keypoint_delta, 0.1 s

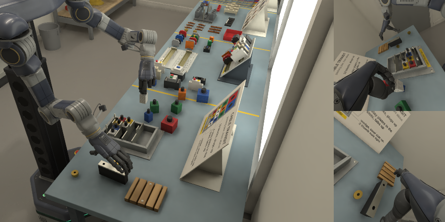R -170 863 733, -4 100 -8, 91 0 -41, 96, tips 15 -36 106, 21 130 107, 4 130 108, -12 131 105, -31 124 85. L -70 792 1113, 0 100 1, -2 -1 100, 6, tips 15 -35 124, 23 -55 125, 6 -57 125, -10 -43 55, -22 -42 51. Base. Camera 960, 3 63 77, 100 -5 0

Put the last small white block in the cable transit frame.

R500500500t500501501i500500500m500500500r500500500l500501499 L476501456501499492501499503t500491497i499504499m500505498r500500500l500500500 B500500500
